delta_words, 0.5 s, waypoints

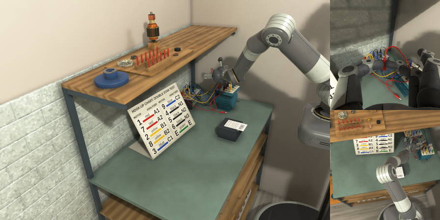R 260 617 1511, -31 32 89, 94 1 33, 2, tips 0 -15 157, 30 95 176, 0 11 160, -30 95 176. Base. Camera 910, -3 49 87, 100 6 0

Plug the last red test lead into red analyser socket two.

R right 95 up 85 near 46 tipnear 18 cw 6 tipright 5 close 2t500516490i500500500m500474482r500500500 B500500500
